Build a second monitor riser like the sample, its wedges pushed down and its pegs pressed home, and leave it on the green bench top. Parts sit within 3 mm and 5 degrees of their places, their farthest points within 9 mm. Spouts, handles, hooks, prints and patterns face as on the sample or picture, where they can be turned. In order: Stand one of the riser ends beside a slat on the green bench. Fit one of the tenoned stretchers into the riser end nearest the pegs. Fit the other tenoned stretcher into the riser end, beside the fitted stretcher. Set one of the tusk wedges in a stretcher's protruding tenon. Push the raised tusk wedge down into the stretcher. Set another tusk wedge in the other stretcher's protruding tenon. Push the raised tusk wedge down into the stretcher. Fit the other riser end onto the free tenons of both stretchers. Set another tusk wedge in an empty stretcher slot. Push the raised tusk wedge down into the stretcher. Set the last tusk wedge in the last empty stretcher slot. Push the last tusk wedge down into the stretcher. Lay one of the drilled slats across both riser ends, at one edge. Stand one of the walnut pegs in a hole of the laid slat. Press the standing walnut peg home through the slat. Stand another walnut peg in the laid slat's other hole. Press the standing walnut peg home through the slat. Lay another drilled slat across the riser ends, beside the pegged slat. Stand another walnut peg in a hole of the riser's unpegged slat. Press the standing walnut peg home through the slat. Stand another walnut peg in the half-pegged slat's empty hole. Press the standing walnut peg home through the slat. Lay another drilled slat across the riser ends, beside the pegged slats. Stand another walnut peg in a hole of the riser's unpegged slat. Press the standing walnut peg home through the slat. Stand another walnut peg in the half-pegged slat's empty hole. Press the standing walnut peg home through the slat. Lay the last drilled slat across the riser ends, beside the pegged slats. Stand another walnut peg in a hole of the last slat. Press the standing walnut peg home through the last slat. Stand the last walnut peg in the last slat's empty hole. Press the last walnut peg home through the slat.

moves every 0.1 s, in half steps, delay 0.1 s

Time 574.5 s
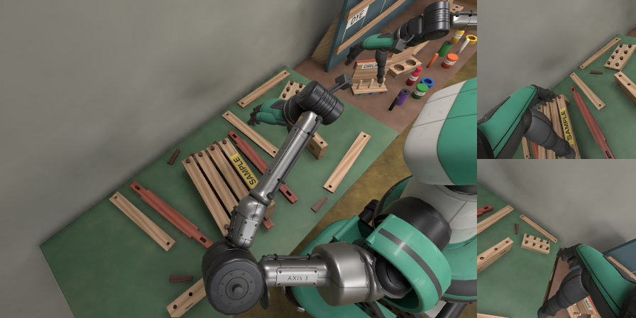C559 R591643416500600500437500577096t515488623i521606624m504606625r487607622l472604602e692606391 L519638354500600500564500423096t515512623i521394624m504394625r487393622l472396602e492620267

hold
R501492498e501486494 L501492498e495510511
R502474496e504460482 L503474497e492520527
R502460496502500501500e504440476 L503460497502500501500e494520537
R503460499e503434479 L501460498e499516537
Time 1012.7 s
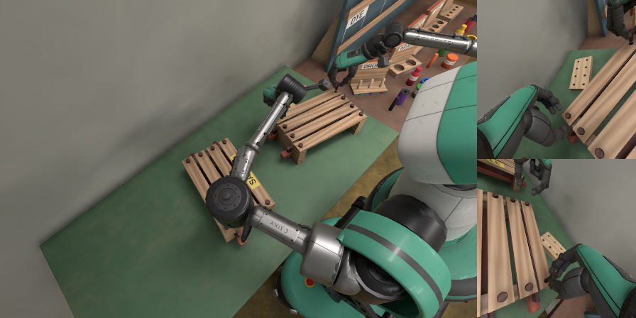C559 R584676437498600499403498525007t515537624i524558625m507559625r490543556l478541551e686629398 L528672402501600499520499402030t515475624i524431625m506430625r490460566l478461560e490633304

R503512499499500502500
R499510497
R499506502
R498504505
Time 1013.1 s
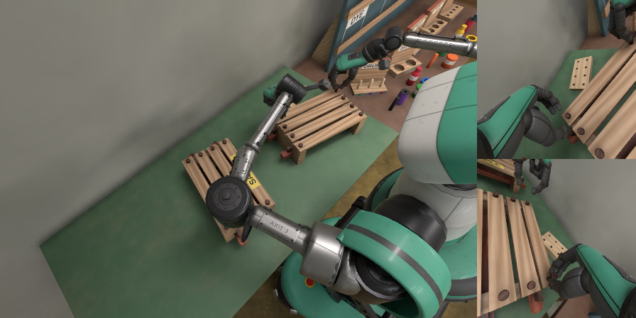C559 R585679437495600497403496526007t515537624i524558625m507559625r490543556l478541551e686629397 L528672402500600499520499402030t515475624i524431625m506430625r490460566l478461560e490633304

R498502505
R498502504t502509498i498493498
R500504500
hold
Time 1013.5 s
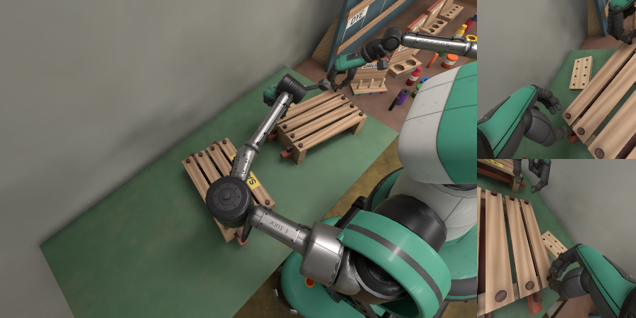C559 R584679438496600497403496526007t515537624i524558625m507559625r490543556l478541551e686629398 L528672402500600499520499402030t515475624i524431625m506430625r490460566l478461560e490633304

hold
Rt501509497i499495498m499496499
Rt500504499i499498499m500498500
R500498500t500499500i500501500m500501500
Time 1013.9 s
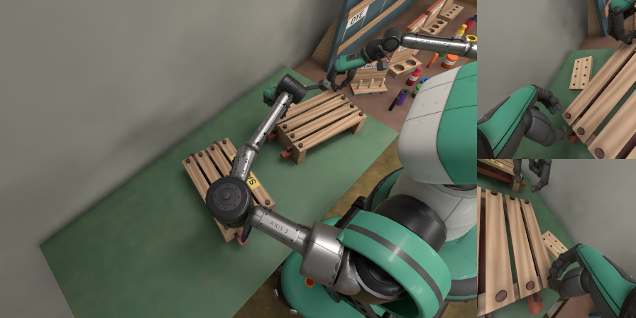C559 R584680438495600497403496526007t516536625i524557625m506559625r490543556l478541551e686629398 L528672402500600499520499402030t515475624i524431625m506430625r490460566l478461560e490633304

hold
Rt500498500i500501500m500502500
Rt500498500i500502500m500502500
Rt500497500i500503500m500503500
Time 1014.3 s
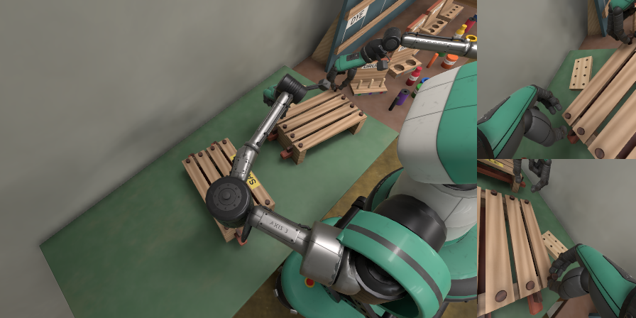C559 R584680438496600497403496526011t516534625i524559626m506560625r490543556l478541551e686629398 L528672402501600499520499402030t515475624i524431625m506430625r490460566l478461560e490633304

Rt500498500
Rt500498500m500501500r500498504l500499503
Rm500499500r500499503
Rt499500499r500498507l501498506
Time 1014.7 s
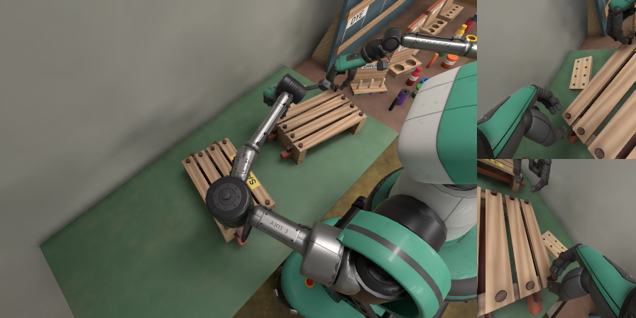C559 R584680438496600497403496526016t516532625i524562626m506563625r490543556l478541551e686629398 L528672402500600499520499402030t515475624i524431625m506430625r490460566l478461560e490633304

R500494500501500498500r500500504
R498486499503500497500r500500504l500500503
R497480501504500495500r500500502l500500502
R497480501503500493500i500498500r500499504l501500502
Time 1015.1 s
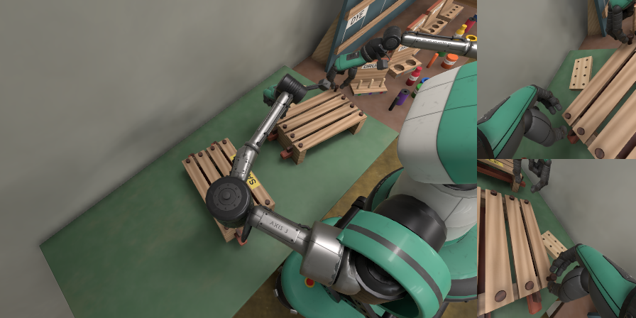C559 R584678438497600498403497526015t515532624i524562626m506562625r490542563l478539557e686629398 L528672402500600499520499402030t515475624i524431625m506430625r490460566l478461560e490633304

R498484499502500495500t500504500i500494500m500496500
Rr500499502
Ri500494499m500496500
Rt500504500i500494499m500495500
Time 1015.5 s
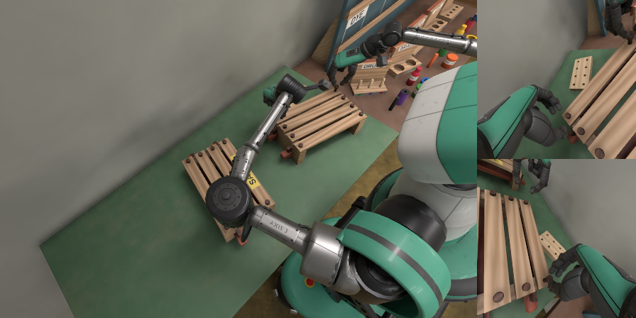C559 R584675438500600500403500526009t515534624i524558626m506559625r490541566l479539559e685629399 L528672402501600499520499402030t515475624i524431625m506430625r490460566l478461560e490633304

R500504500i500495500
R498506499t500504500i500496500m500495500
R498508499t500504500m500495500
R501510498t500504500
